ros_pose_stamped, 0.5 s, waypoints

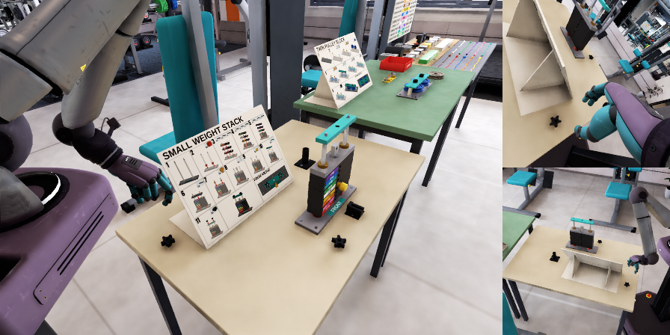R 299 -67 186, 0 0 -100, 3 -100 0, 52, tips 15 13 124, 23 80 126, 6 80 125, -10 40 66, -21 39 59. Base. Camera -231 -385 640, 82 10 -56, 8 -100 -5
pose: {position: {x: 0.2992, y: -0.0672, z: 0.1861}, orientation: {x: -1.000, y: -0.017, z: 0.000, w: 0.002}}
gripper: {position: 0.0518}
thumb: {thumb_x: 0.0148, thumb_y: 0.0135, thumb_z: 0.1244}
index: {index_x: 0.0234, index_y: 0.0802, index_z: 0.1257}
middle: {middle_x: 0.0059, middle_y: 0.0804, middle_z: 0.1251}
ring: {ring_x: -0.0095, ring_y: 0.0399, ring_z: 0.0657}
little: {little_x: -0.0211, little_y: 0.0394, little_z: 0.0591}
base: {forward: 0.0000, left: 0.0000, turn_left: 0.000}

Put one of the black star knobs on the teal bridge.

pose: {position: {x: 0.2910, y: -0.0503, z: 0.0775}, orientation: {x: -0.997, y: -0.072, z: 0.001, w: -0.001}}
gripper: {position: 0.0524}
thumb: {thumb_x: 0.0149, thumb_y: 0.0128, thumb_z: 0.1244}
index: {index_x: 0.0233, index_y: 0.0803, index_z: 0.1257}
ring: {ring_x: -0.0096, ring_y: 0.0399, ring_z: 0.0657}
little: {little_x: -0.0217, little_y: 0.0395, little_z: 0.0590}
base: {forward: -0.0001, left: 0.0001, turn_left: 0.000}
